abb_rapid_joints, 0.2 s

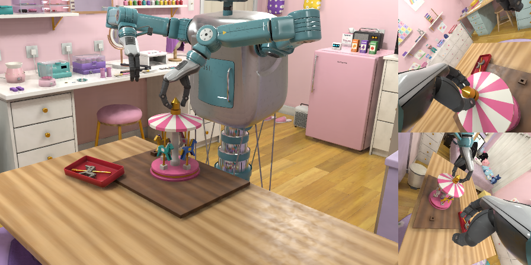R joints 110 39 -90 108 92 -58 14, 492 -64 287, 0 0 -100, 54 84 0, 45, tips 15 17 124, 23 77 126, 7 77 125. L joints 125 53 -116 117 73 -54 52, 521 196 245, 0 1 -100, -95 33 1, 31, tips 15 -24 124, 24 -70 125, 6 -70 125. Torso joints 270. Base. Camera 1353 1146 587, -66 -67 -33, -72 70 2
T_ROB_R: MoveAbsJ [109.9,39.2,-89.6,108.1,91.8,-58.4,14.2], vmax, fine, tool0;
T_ROB_R: g_MoveTo 44.7;
T_ROB_R: Set_thumb [15.4,17.0,124.2];
T_ROB_R: Set_index [23.3,76.8,125.6];
T_ROB_R: Set_middle [6.7,76.5,125.1];
T_ROB_L: MoveAbsJ [125.3,52.6,-115.8,116.7,73.2,-53.6,52.4], vmax, fine, tool0;
T_ROB_L: g_MoveTo 31.0;
T_ROB_L: Set_thumb [15.0,-24.0,123.9];
T_ROB_L: Set_index [24.3,-70.0,125.3];
T_ROB_L: Set_middle [6.1,-69.9,125.1];
Set_torso [270.0];
Set_base [0.0,0.0,0.0];

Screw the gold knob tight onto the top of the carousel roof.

T_ROB_R: MoveAbsJ [109.5,39.3,-89.7,108.0,91.6,-58.1,14.1], vmax, fine, tool0;
T_ROB_R: g_MoveTo 44.9;
T_ROB_R: Set_thumb [15.5,16.3,124.0];
T_ROB_R: Set_index [23.2,77.5,124.9];
T_ROB_R: Set_middle [6.7,76.7,125.1];
T_ROB_L: MoveAbsJ [125.0,45.5,-115.2,118.4,65.6,-69.8,85.0], vmax, fine, tool0;
T_ROB_L: g_MoveTo 31.1;
T_ROB_L: Set_thumb [15.1,-23.7,123.9];
T_ROB_L: Set_index [24.3,-70.1,125.3];
T_ROB_L: Set_middle [6.1,-69.8,125.1];
Set_torso [272.5];
Set_base [0.1,-0.1,0.0];
